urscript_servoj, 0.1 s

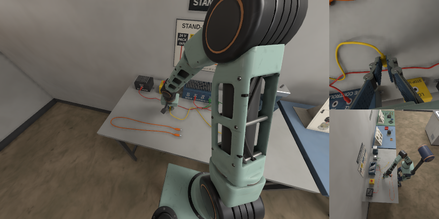R joints -25 28 10 121 -48 19 73, 463 238 47, 34 3 -94, -7 100 1, 13. Torso joints 394. Base. Camera -7 154 643, 59 16 -79, 25 -97 0
servoj([-0.4426, 0.4871, 0.1791, 2.1155, -0.8340, 0.3382, 1.2828])
rq_move(230)
set_torso([0.394])
set_base([0.000, 0.000, 0.0000])

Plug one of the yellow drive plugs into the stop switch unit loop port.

servoj([-0.3517, 0.4660, 0.2814, 2.0175, -0.7126, 0.4641, 1.1513])
rq_move(255)
set_base([0.000, 0.000, -0.0001])
